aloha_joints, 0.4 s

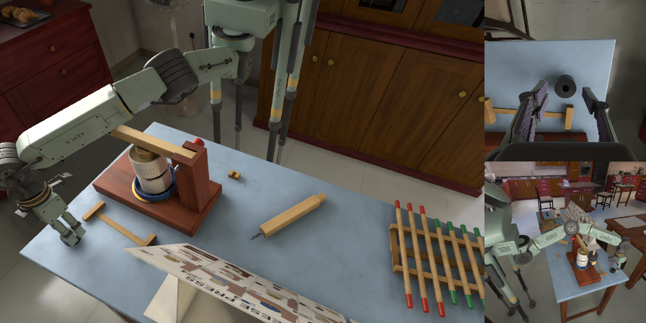R joints -5 115 133 55 43 75 149, 874 -165 851, 0 0 -100, -3 -100 0, 61. Torso joints 617. Base. Camera 1020 371 1518, -62 -25 -75, -41 91 3
[-0.094, 2.006, 2.322, 0.952, 0.755, 1.311, 2.600, 0.51, 0.617, 0.000, 0.000, 0.000]

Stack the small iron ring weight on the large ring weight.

[-0.111, 1.964, 2.282, 0.965, 0.815, 1.292, 2.576, 0.51, 0.617, 0.000, 0.000, 0.000]
